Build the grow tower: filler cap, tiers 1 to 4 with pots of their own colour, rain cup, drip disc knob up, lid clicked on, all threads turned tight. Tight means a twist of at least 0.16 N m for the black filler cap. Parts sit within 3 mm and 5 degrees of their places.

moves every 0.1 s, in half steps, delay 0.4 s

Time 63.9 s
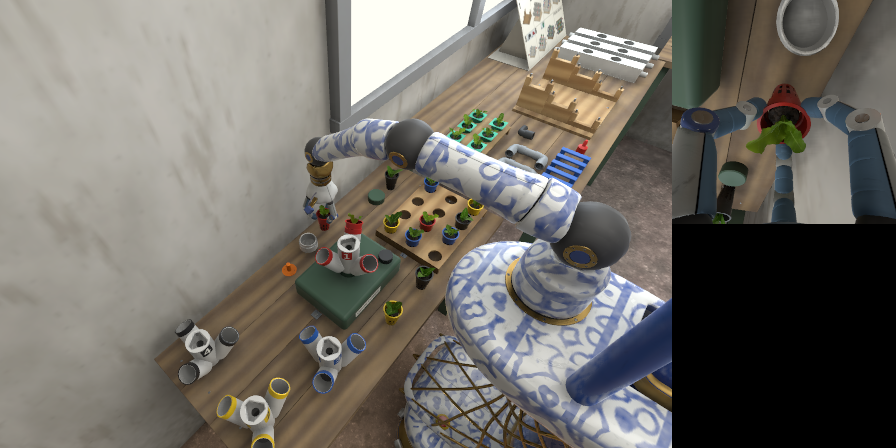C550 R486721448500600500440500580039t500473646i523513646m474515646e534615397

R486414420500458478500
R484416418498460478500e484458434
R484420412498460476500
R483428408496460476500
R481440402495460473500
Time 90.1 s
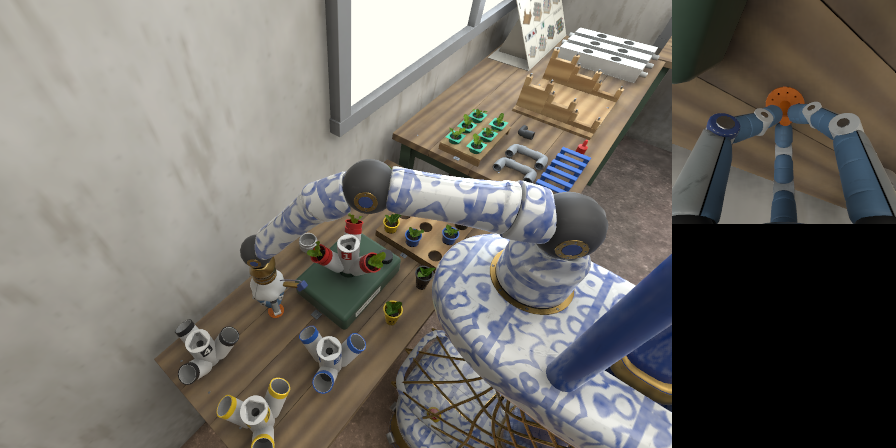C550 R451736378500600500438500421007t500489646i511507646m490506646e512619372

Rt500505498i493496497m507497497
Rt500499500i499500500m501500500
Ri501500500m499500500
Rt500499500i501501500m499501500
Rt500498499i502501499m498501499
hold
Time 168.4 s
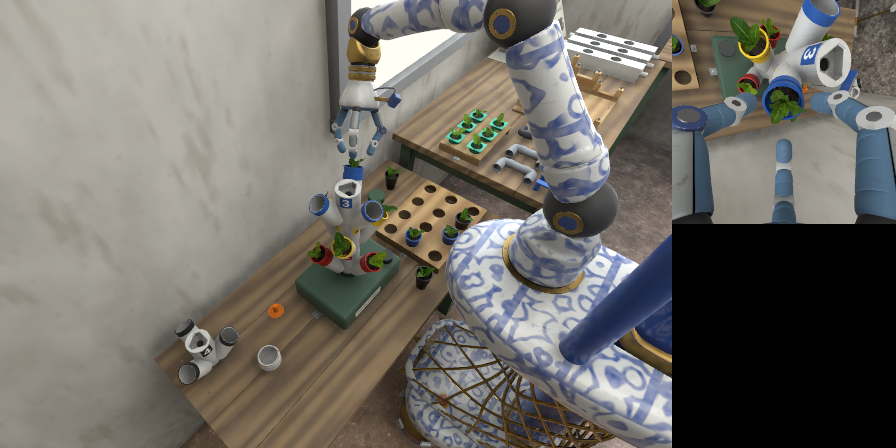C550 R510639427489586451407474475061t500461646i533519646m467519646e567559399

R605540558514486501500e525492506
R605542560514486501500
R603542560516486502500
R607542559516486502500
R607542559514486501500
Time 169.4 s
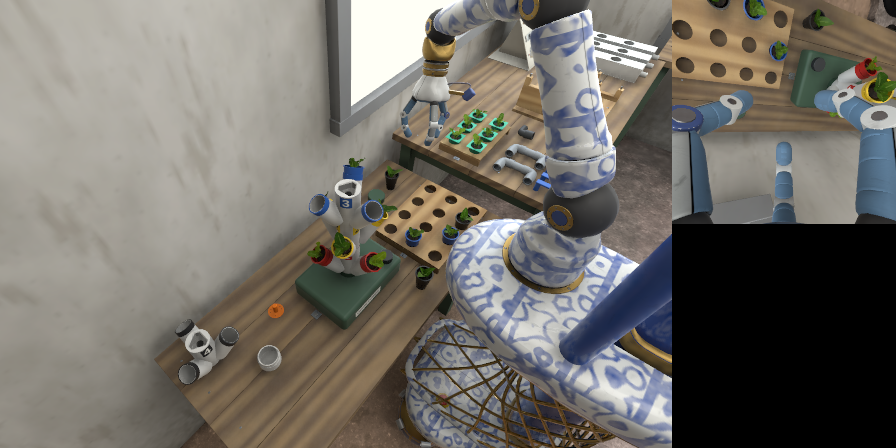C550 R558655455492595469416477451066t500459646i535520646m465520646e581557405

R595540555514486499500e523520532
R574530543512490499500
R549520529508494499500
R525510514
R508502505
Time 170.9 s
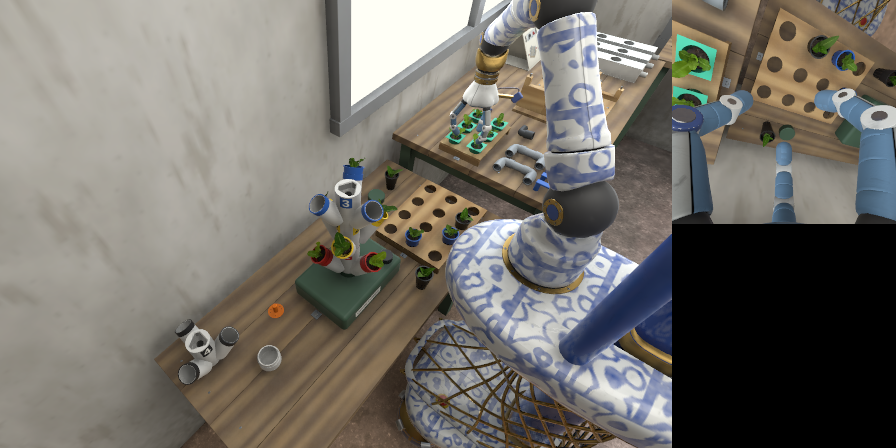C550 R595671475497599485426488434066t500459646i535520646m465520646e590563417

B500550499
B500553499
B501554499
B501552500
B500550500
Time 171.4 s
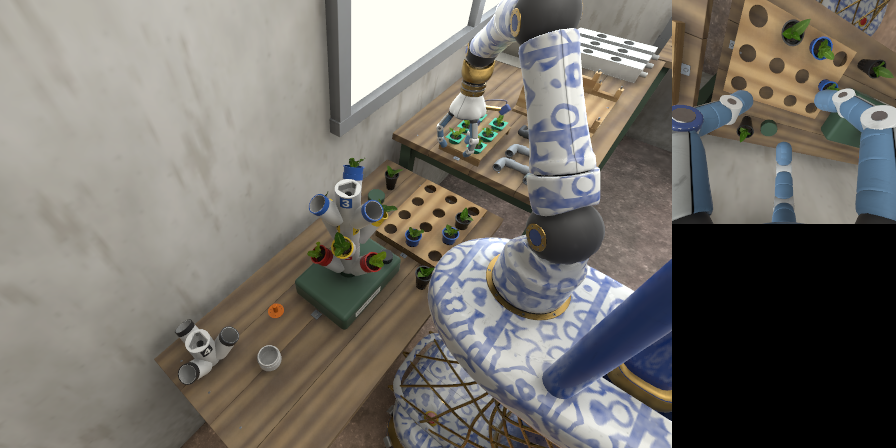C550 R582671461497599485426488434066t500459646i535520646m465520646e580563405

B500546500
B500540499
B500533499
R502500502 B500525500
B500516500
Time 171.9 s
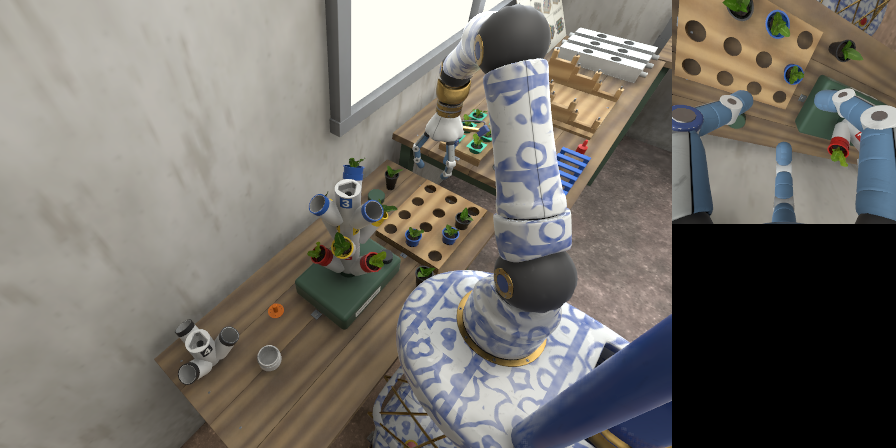C550 R563671440497599485426488434066t500459646i535520646m465520646e561563384

hold
hold
hold
hold
hold
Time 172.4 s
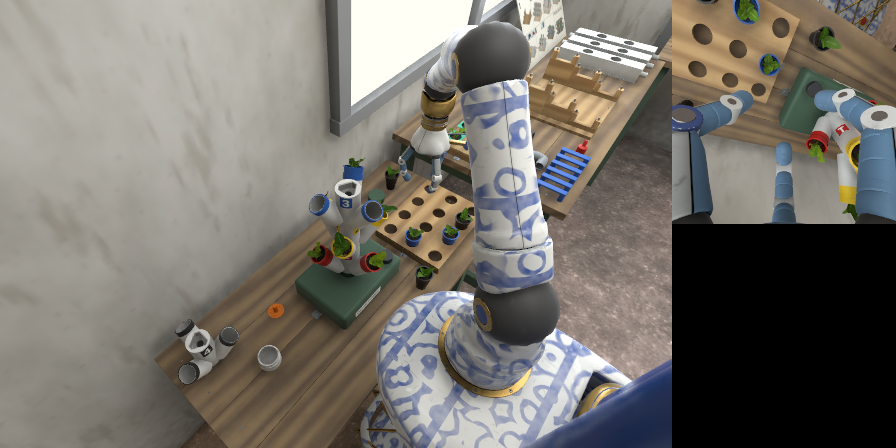C550 R554671430497599485425488434066t500459646i535520646m465520646e550563372

hold
R500520500502498500500
R498542498504494500500
R496568498506492499500
R496588498510490499500
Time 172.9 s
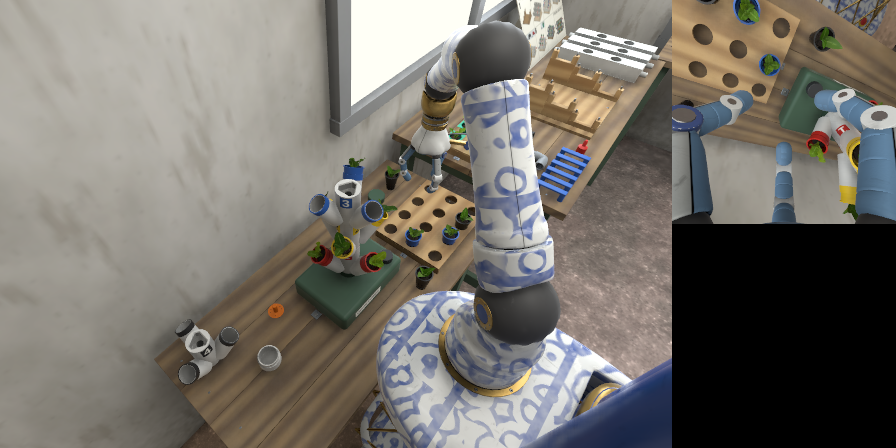C550 R554671430497599485425488435066t500459646i535520646m465520646e550563372

R496602496512488499500
R496606496512486499500
R496604496512486499500
R496596496512488499500
R496572496508492499500e494538525
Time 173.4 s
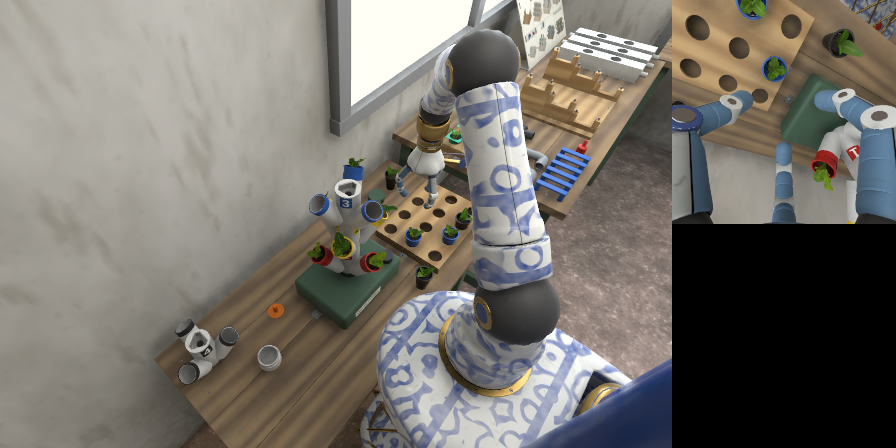C550 R553688430498600490430492429066t500459646i535520646m465520646e549568376

R498546498506494501500e494528518
R498522500e499512508
Re500504502
R500500500
hold
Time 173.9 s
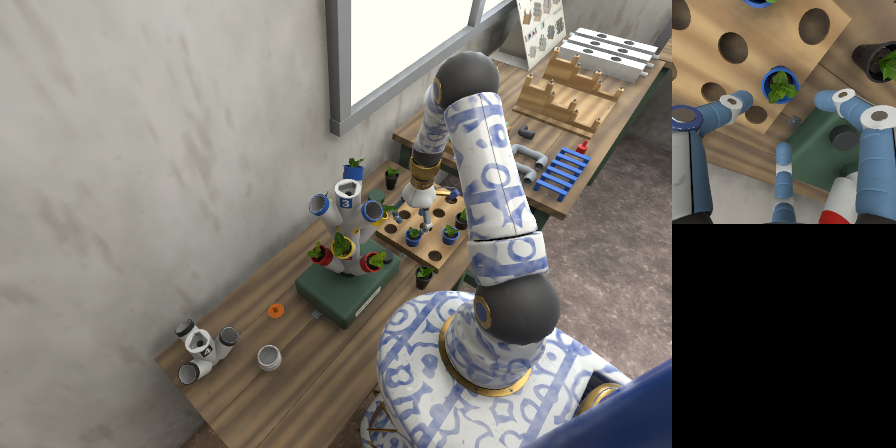C550 R552713429500600499438499421066t500459646i535520646m465520646e548581387

R502502500
R504518502
R508536503t500502500i498499500m502499500
R508548503i497499500m503498500
R508550503t500506499i492496499m507496499
R504544502502500498500t500501500i499500500m501500500
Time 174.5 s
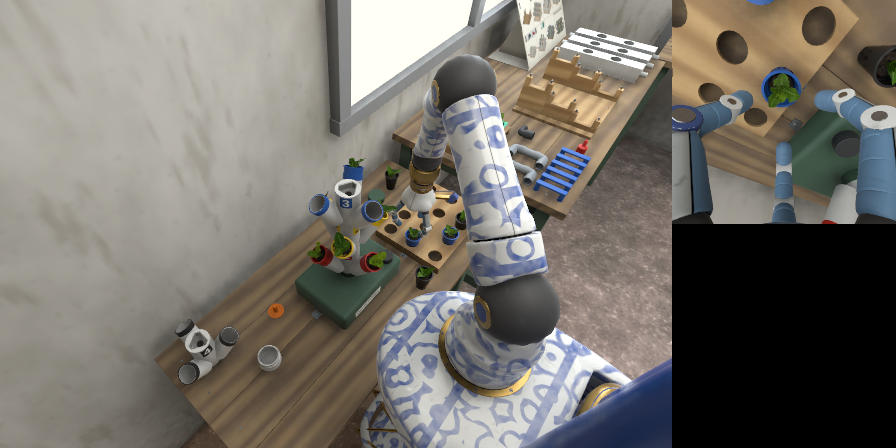C550 R553714429500600500438499421066t500459646i535520646m465520646e549582387

R500536500t500504499i496497499m504498499
R498522498t500499501i502501501m498501501
R500506500
hold
Rt500502500i497499500m502499500
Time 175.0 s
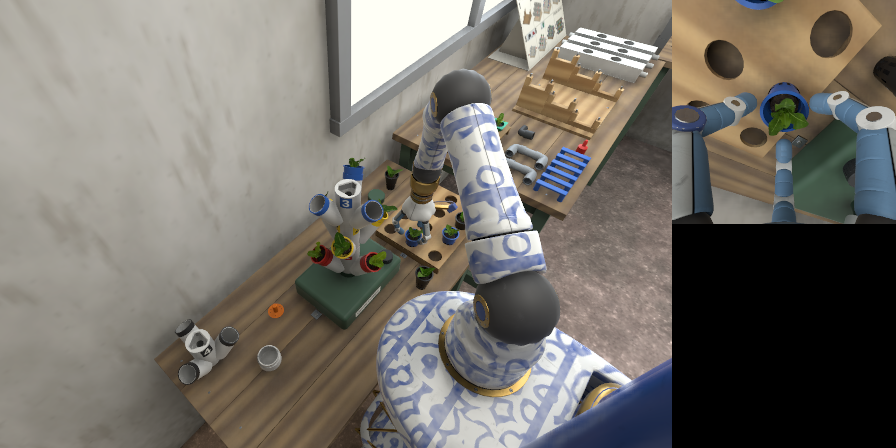C550 R554726430500600500438500421056t500463646i531518646m469518646e550591392

Rt500505500i495497500m505497500
Rt500505500
Rt500505500i495497500m504497500
Rt500505500i495497500m504497500
Rt500505500i495497500m505497500
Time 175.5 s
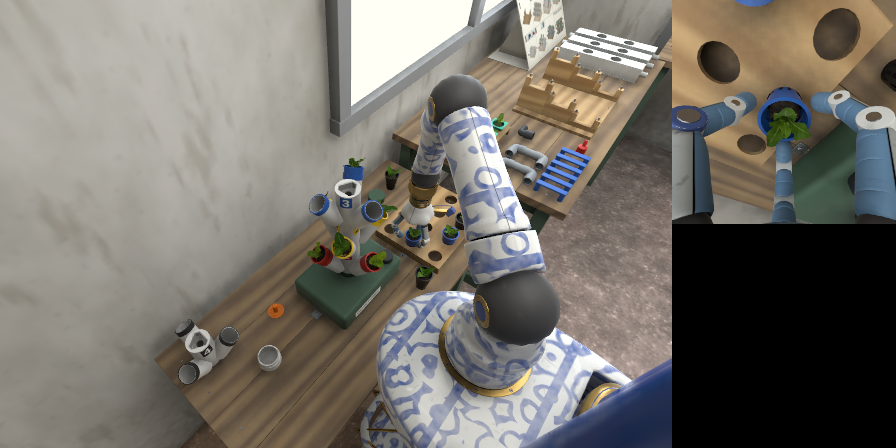C550 R554728430500600500438500421058t500463647i532518647m468518647e550593393

Rt500505500i495497500m505498500
Rt500502499i496498499m503499499
Rt500505498i492495497m507496497
Rt500509497i488493495m511493495
Rt500509497i488493495m511493495
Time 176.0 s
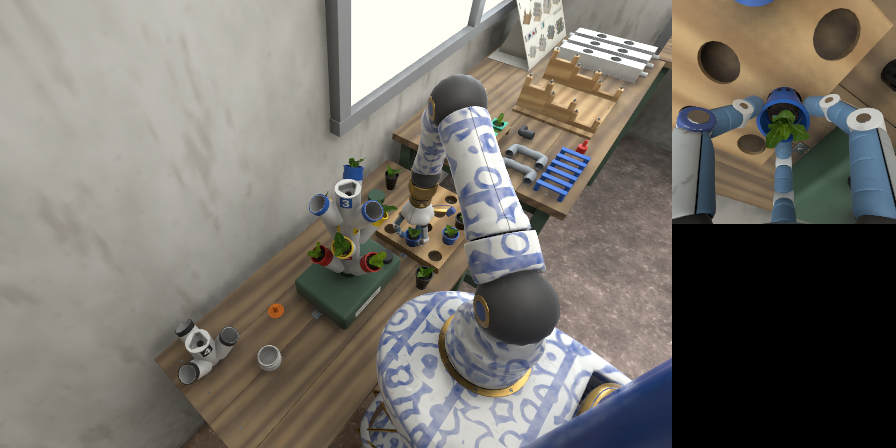C550 R554728430500600500438501421042t500470647i525514647m474514647e550593393

R500500500
Ri489494495
hold
hold
R500478500
R500454500
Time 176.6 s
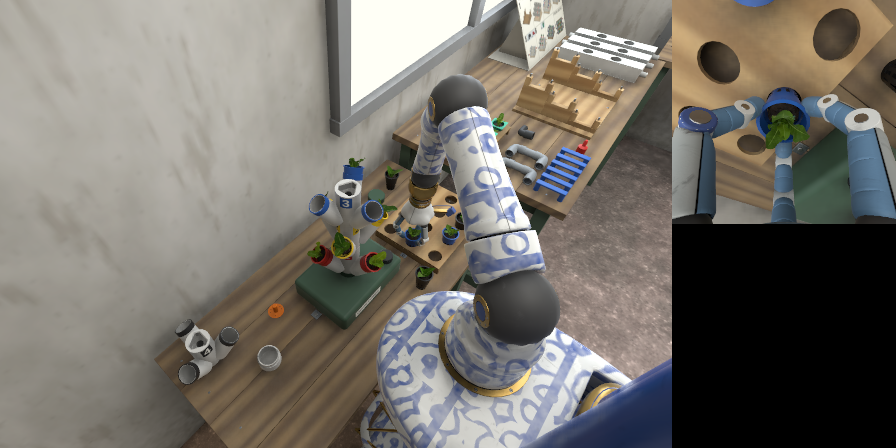C550 R554728430500600500438501421040t500471647i524513647m475514646e550593393

R498440498
R496432498
R490416495500498496500
R485402492501496492500
R479392488501496490500e458428436
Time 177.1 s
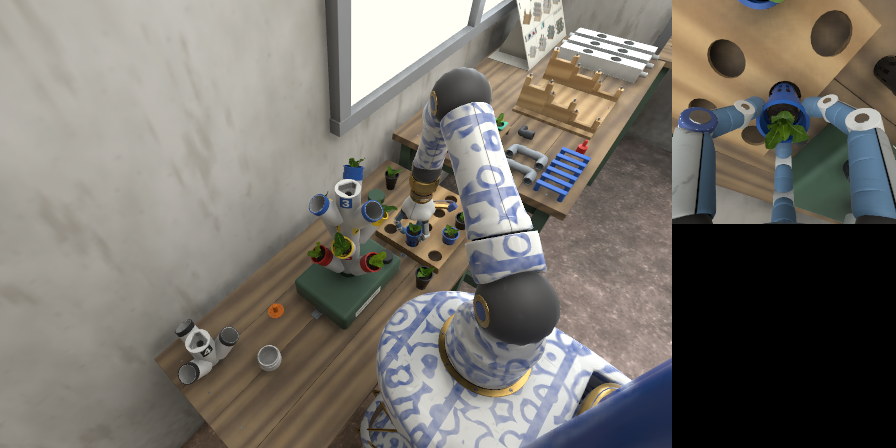C550 R554722430500600501438501421040t500471647i524513646m475514646e550589391

R475384488503496490500e459428426
R471382487503496490500
R471382485501496490500
R471382485501496490500
R471382487501496488500
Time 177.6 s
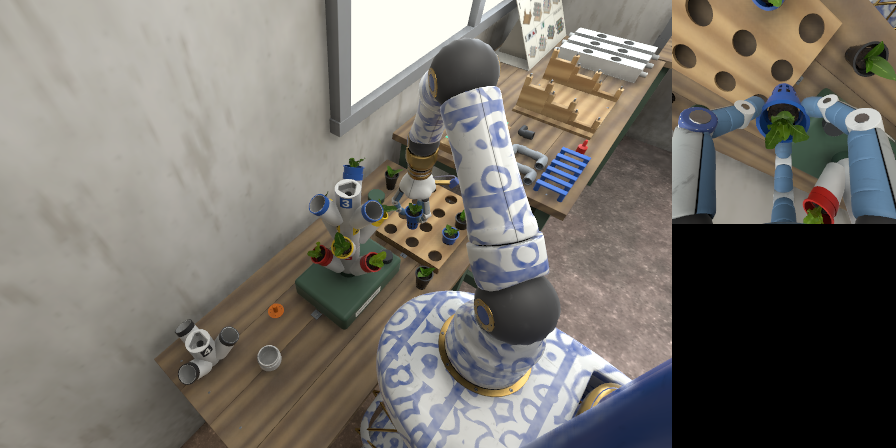C550 R550693427506600503441506419040t500471647i523513646m475514646e542567374

R471380487501496488500
R471380485501496488500
R469382485501496490500
R467384485501496490500
R462386482501496488500
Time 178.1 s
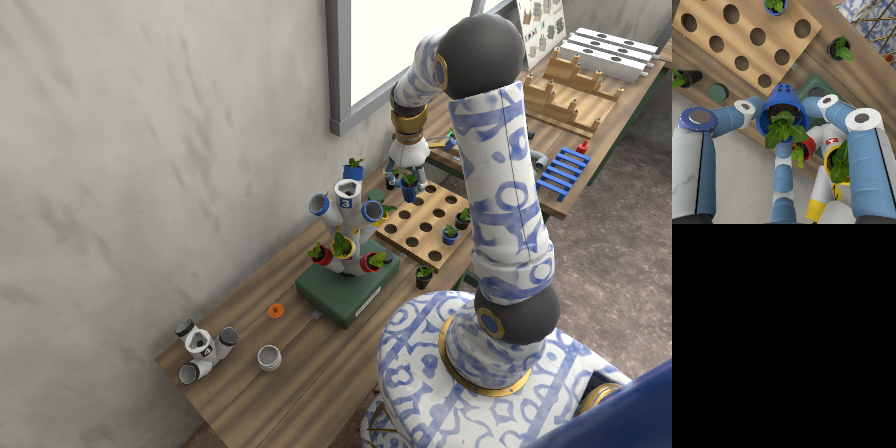C550 R543665424514599506445513418040t500471647i523513646m475514646e540555357

R452392477501498488500
R433406469501498490500i489496496
R417422462501496490500
R404448453501496488500
R393474447501496488500
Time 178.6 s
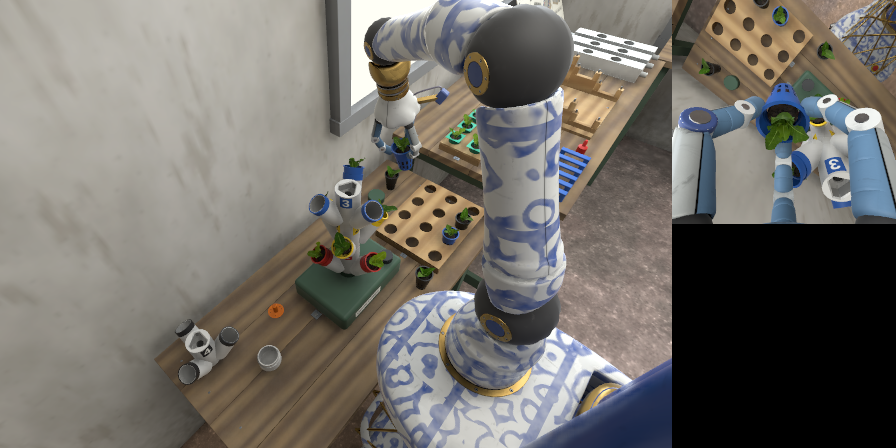C550 R534633419523597508449520416039t500472646i523512646m475514646e543547342

R389498447501496490500e448514493
R391512445501496490500
R393522445501496490500
R393528445501496490500i491498497
R399532448501496492500
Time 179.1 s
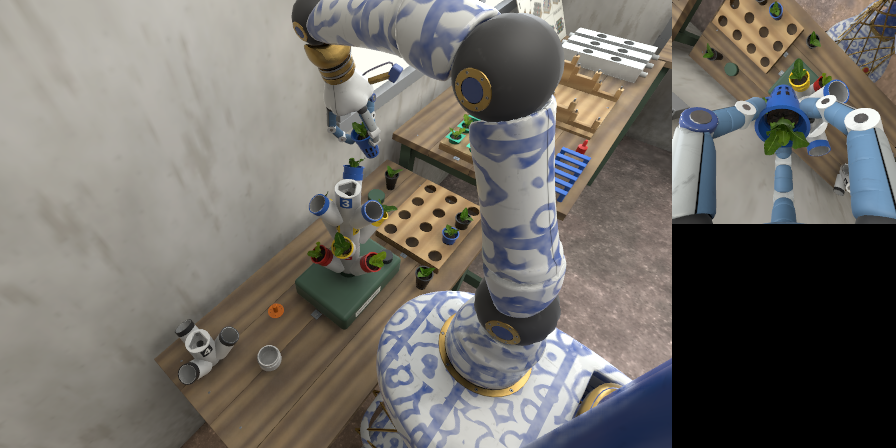C550 R510618408533594511454526415038t500473646i522512646m475514646e539547336

R408536453503496492500
R443540470501498494500
R475540488500498496500
R494526497
R500508498
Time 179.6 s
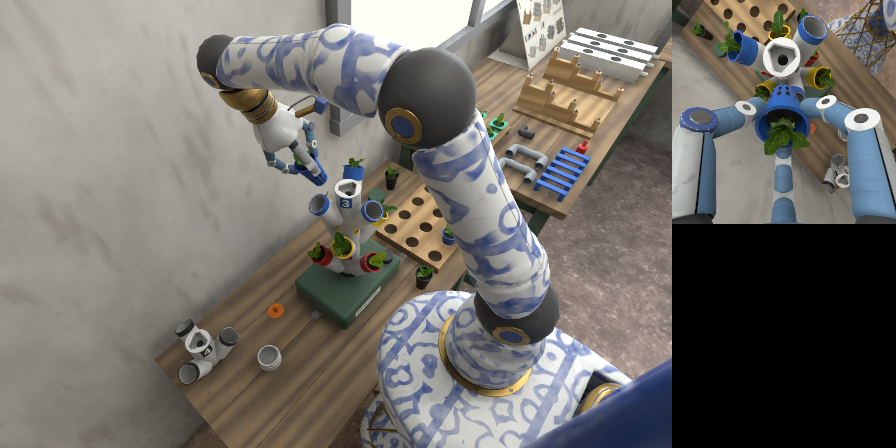C550 R479626392542590514461532414038t500473646i522513646m475514646e518556336

hold
hold
hold
hold
R512518503500500504500i491499497
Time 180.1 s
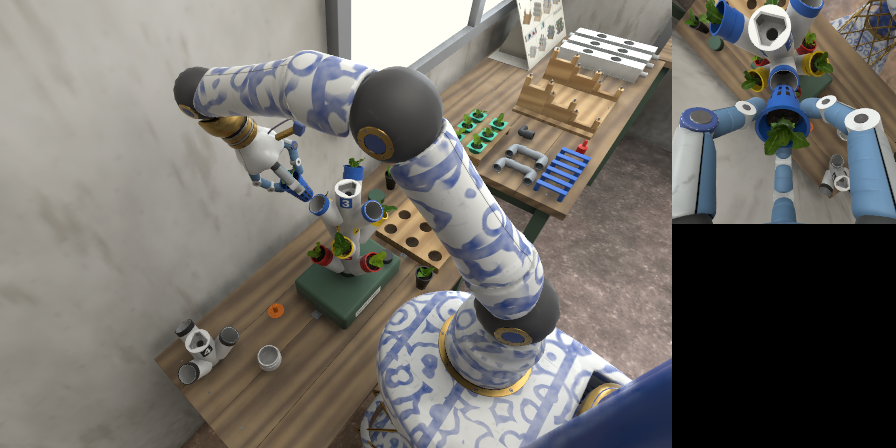C550 R476632390543589515462533413038t500473646i522513646m475514646e514559336

R525538506499500508500
R531546509
R527548509500498504500
R521544508
R520536506
R516528504
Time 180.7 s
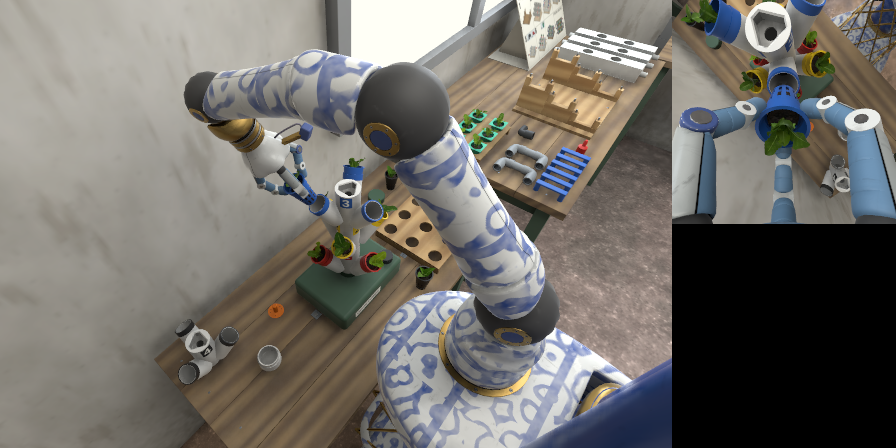C550 R479637391540590515461531413038t500473646i522513646m474514646e517557336

R510522503500500498500
R506516503503500492500
R504512502505500488500
R502506502503500490500
hold
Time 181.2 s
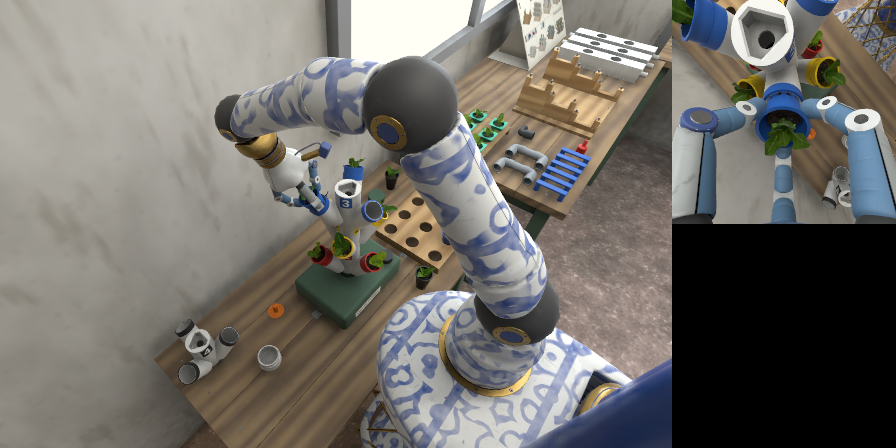C550 R484647393539591515462531413038t500473646i522513646m474514646e518557337

R500500500
hold
Rt500505499i494499499m510495497
Rt500502499i498499499m503498499
Rt500499500i501500500m499500500
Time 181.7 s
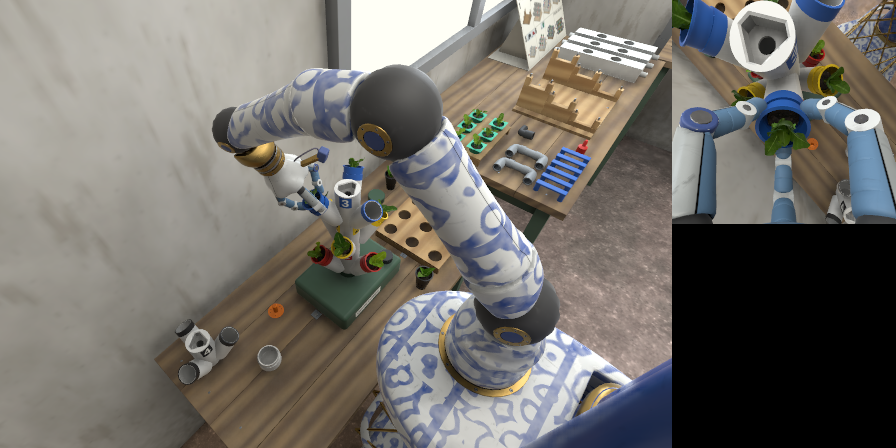C550 R485650394545588517464535414038t500473646i522513646m474514646e514559338

Ri501501500m499500500
Rt500498500i501501500m499501500
Rt500498500i502502500m498501500
Rt500494500i506504500m495503500
Rt500494500i506503500m496503500
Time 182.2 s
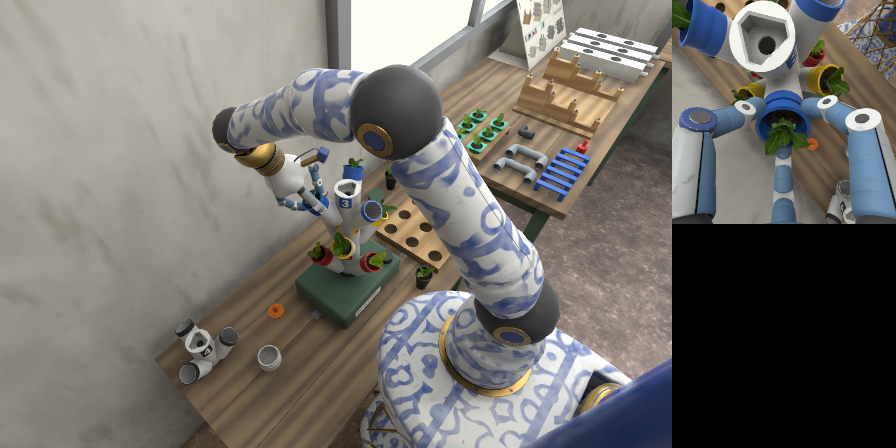C550 R485650394545588517464535414041t500472646i523514646m473515647e514559338

Ri505502500m498502500
hold
hold
Ri501501501
hold
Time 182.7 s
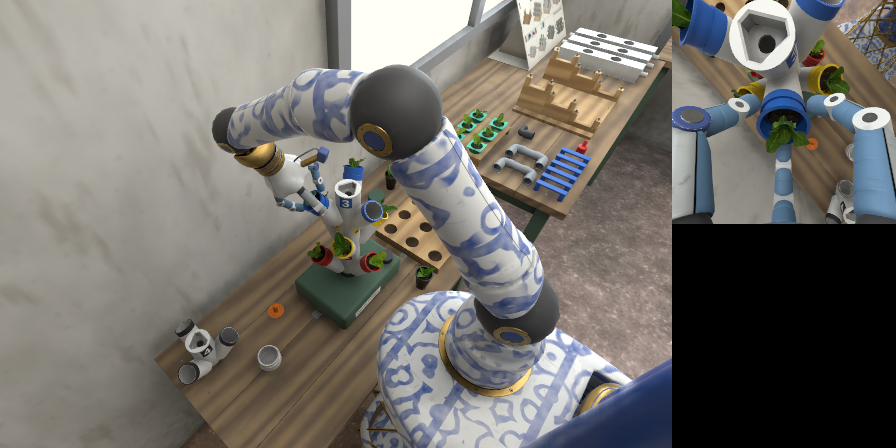C550 R485650394545588517464535414053t500465646i529517646m469518647e514559338

Ri501500500
hold
R498496500
R492484497
R485472492
R479464492
R478458494t500497500i503502500m498502500e497500490
R488454497500504502500t500494500i504503500m496503500
R504452500502506504500m496502500
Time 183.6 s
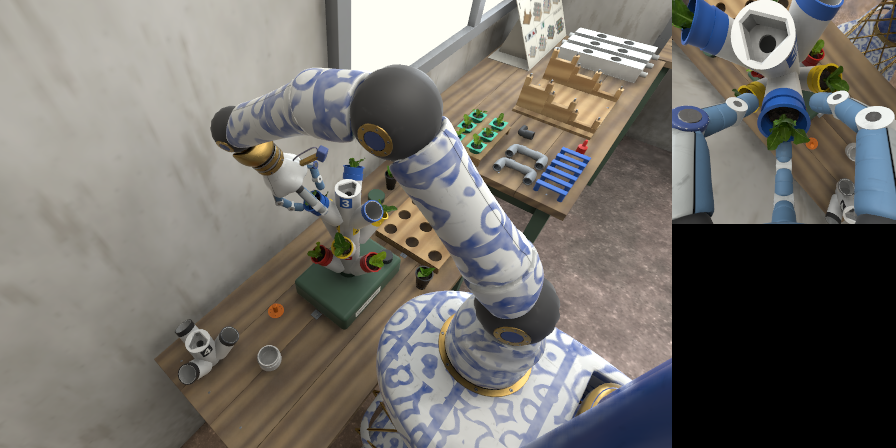C550 R485648393545588517464535414056t500465646i531518646m469518647e514559338

R541448516504510504500
R576446529503514506500
R595446537505516509500
R603446540505516509500
R603446538503516508500
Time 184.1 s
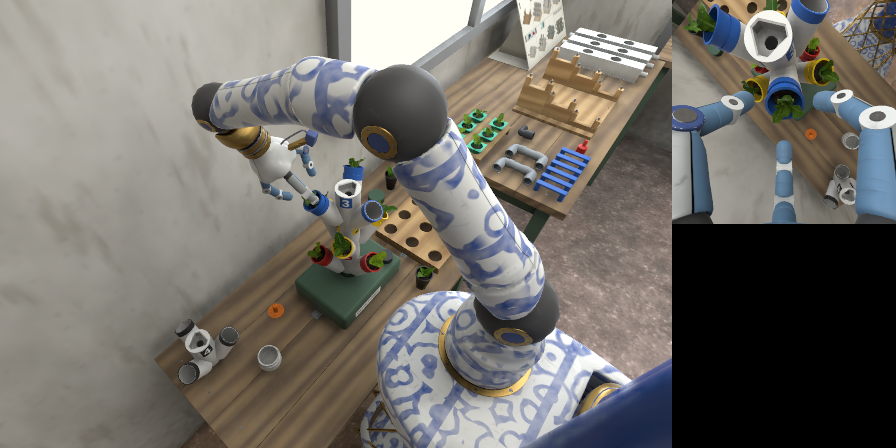C550 R481637392544588516461535415064t500460646i534520646m466520647e516557336

R605446540503518508500
R605454540505518509500
R606464542505518507500
R610484543503518506500
R610508543503518506500
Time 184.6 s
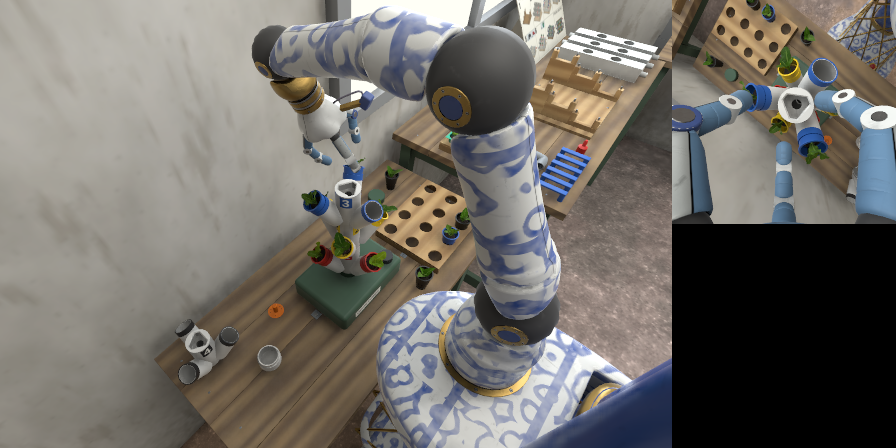C550 R505622401539591514447535423066t500459646i535521646m465520647e534548333

R601538540503518508500
R589566535503518508500
R574588527503518506500
R560602522503518506500
R550608519503518508500
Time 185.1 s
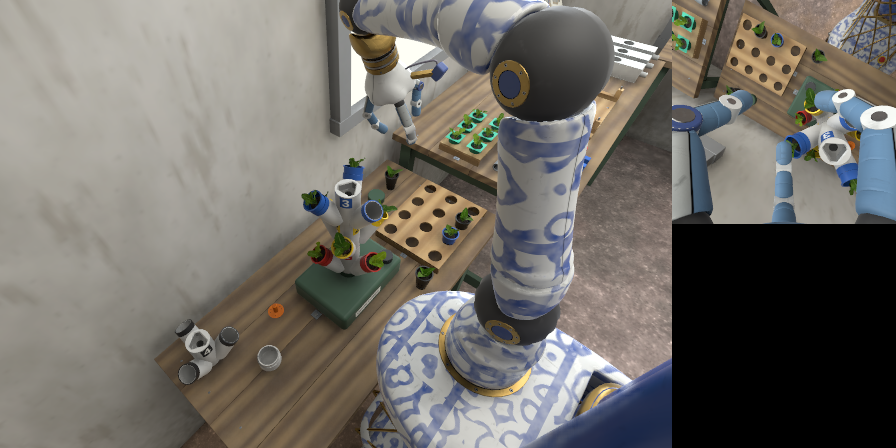C550 R535616412534594511432532434066t500459646i535521646m465520647e547544332

R546612519503518508500e473522550
R544612518503518508500
R542614518503518508500
R543614516503518508500
R543614516503520506500
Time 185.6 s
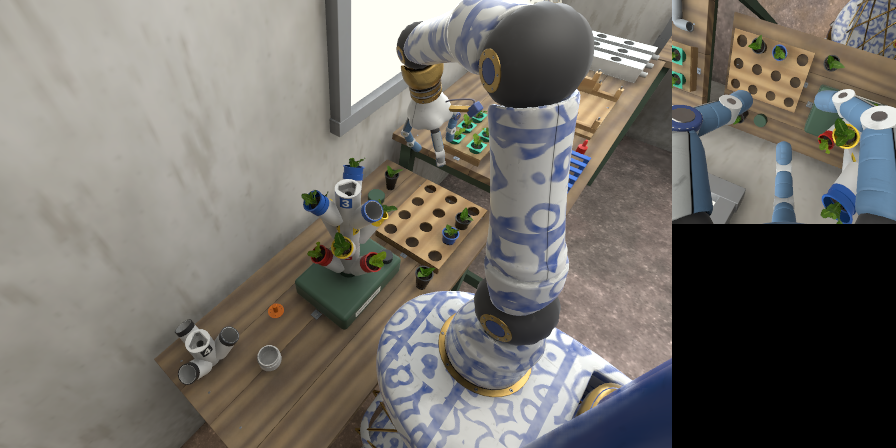C550 R554640419528596507419528448066t500459646i535521646m465520647e546547341

R542612518503518506500
R544612518503518508500
R545612516503518508500
R543614516501520508500
R537614516501518508500
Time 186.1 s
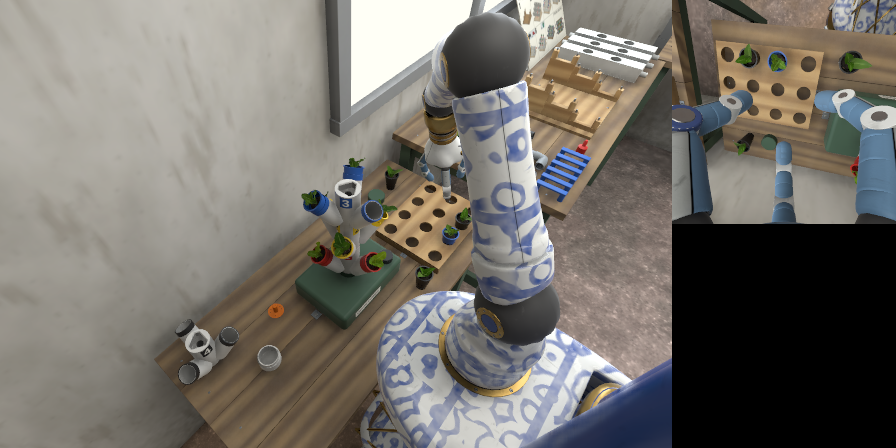C550 R567670424523597505410523464066t500459646i535521646m465520647e541557360

R531606513501516508500e532574565
R519582508501514506500e522560546
R506558503502510504500e515542530
R500530500e509520513
R498510500e504506504
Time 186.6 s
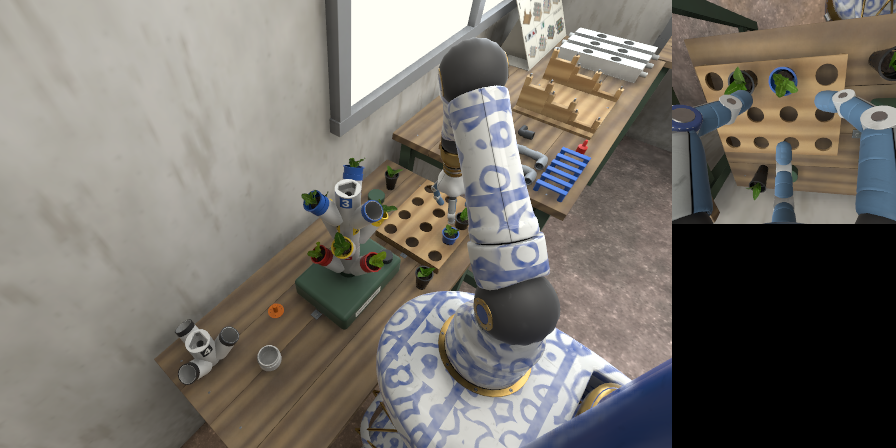C550 R579701428516599502403517481066t500459646i535521646m465520647e549574382

Re502500500
hold
R500502500
R502518502
R504538502t500502500i498498500m502499500
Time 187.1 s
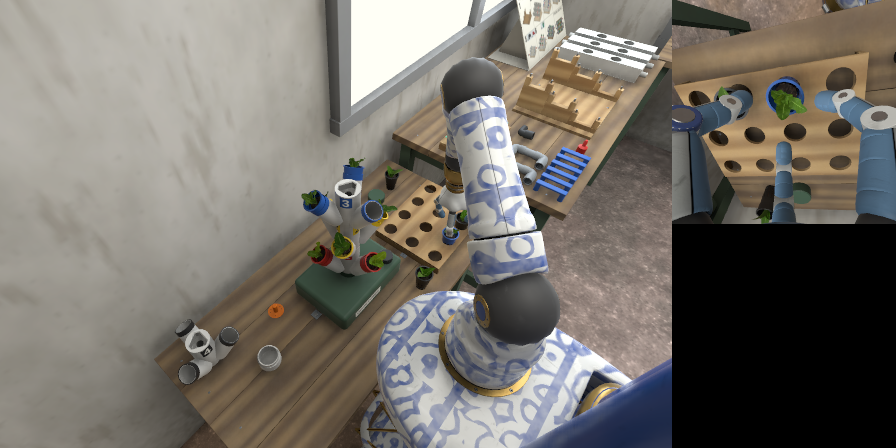C550 R581714429513599501402514488066t500459646i535521646m465520647e552584389

R504548502i497498500m504498499
R502550502t500505499i493496498m508495498
R502544502t500500501i499500500m501500500
R502538500t500504500i496498500m504498500
R500522500t500500501i502501501m497502501
hold
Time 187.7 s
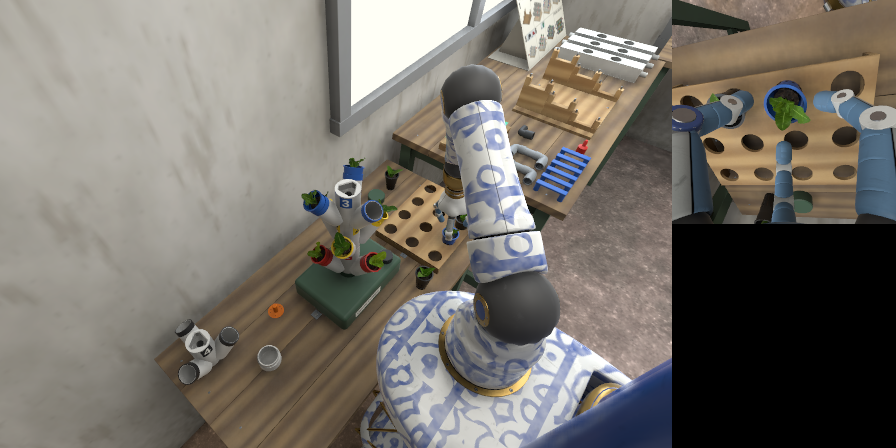C550 R582721430513599501402513488063t500460646i534520646m466519647e554589392

Rt500499500
Rt500503500i498499500m503498500
Rt500505500i496498500
Rt500505500m504497500
Rt500505500i496498500m504498500
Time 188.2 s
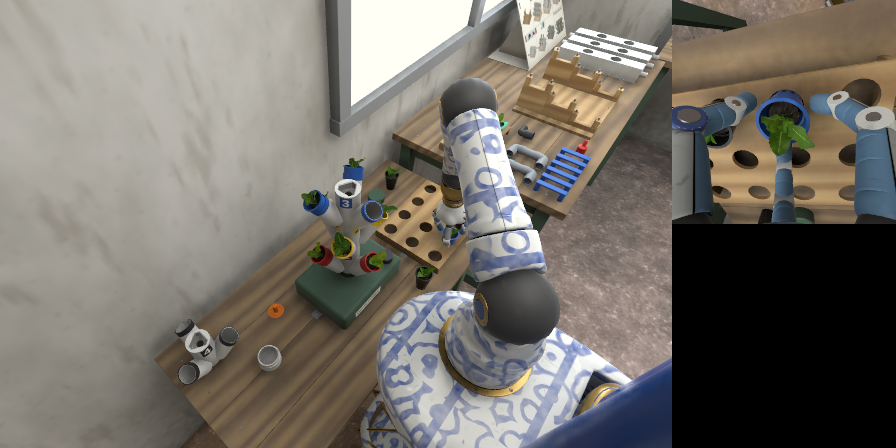C550 R582729430513599501402513488057t500463647i531518646m468518646e555595395

Rt500505500i496498500m504498500
Rt500505500i496497500m504498500
Rt500505500i496497500m504498500
Rt500501500i501500500m501499500
Rt500504499i496498499m504498499
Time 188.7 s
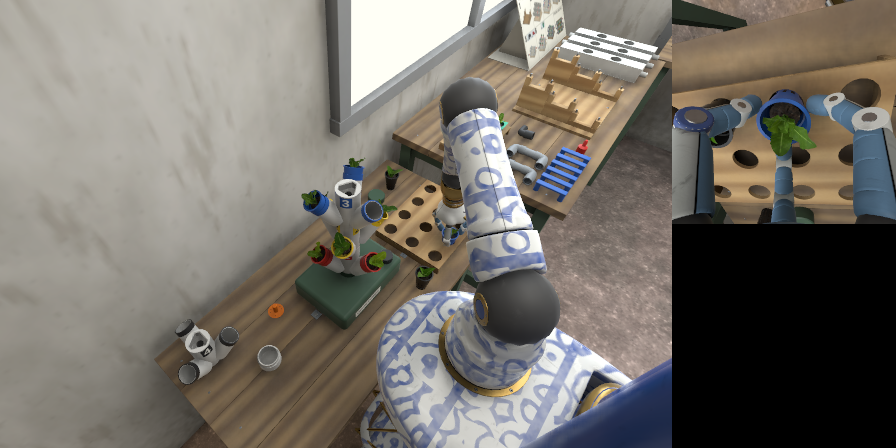C550 R582729430513599502402513488047t500469647i527516646m473516647e555595395

Rt500507497i492495497m508495497
Rt500509496i488493495m511493495
hold
hold
Ri490494496
hold
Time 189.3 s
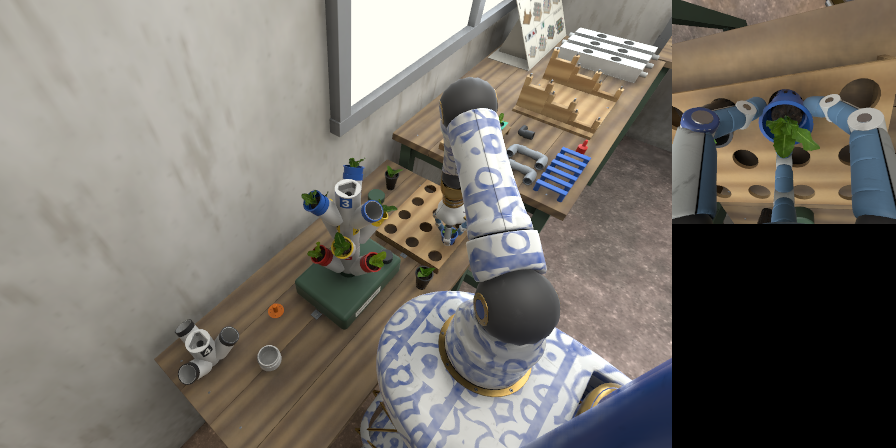C550 R582729430513599502402513488040t500473646i525515646m475514647e555595395

R500496500
R500478500
R498458500
R496442498
R494432495500504500500
R488420495504512504500
R479410490505522509500
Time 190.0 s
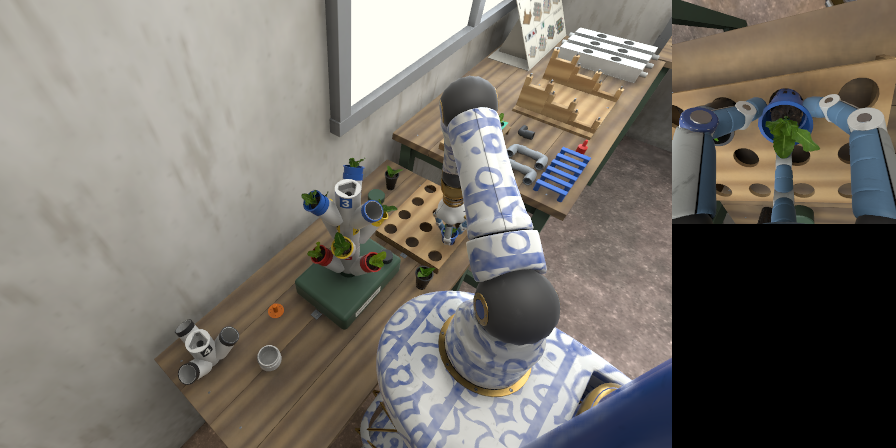C550 R582727430513599502402514488039t500473646i524514646m476514646e555594394

R468402483507528511500e487422443
R454398473507530513500i489496496m511495496e483418430
R447400463507532515500e486420420
R446404453505532515500e486426412
R443408446503530514500e489430406
